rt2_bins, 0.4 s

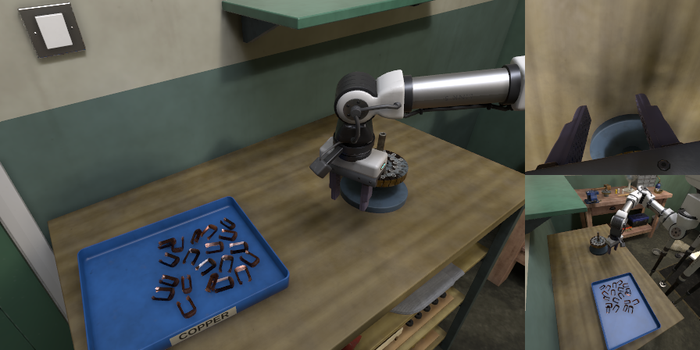R 670 -1 83, 8 -10 -99, 79 61 0, 51. Base. Camera 202 284 522, 79 -18 -58, -26 -97 -5

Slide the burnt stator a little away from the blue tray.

0 100 156 188 142 140 129 38 128 128 128
